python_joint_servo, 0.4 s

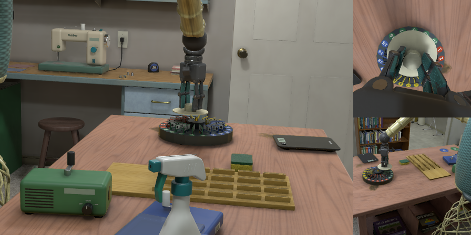R joints 106 11 43 84 -63 -51 -154, 810 -3 897, -1 0 -100, -50 87 0, 42. Torso joints 762. Base. Camera -16 -1784 1271, 39 90 -21, 92 -39 4
arm.servo_j([1.846, 0.196, 0.742, 1.459, -1.103, -0.884, -2.693])
arm.gripper.move(0.042)
torso.move(0.762)
base.move(0.000, 0.000, 0.000)

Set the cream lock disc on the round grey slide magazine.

arm.servo_j([1.757, 0.114, 0.782, 1.270, -1.083, -0.932, -2.751])
arm.gripper.move(0.026)
torso.move(0.763)
base.move(0.000, 0.000, -0.001)
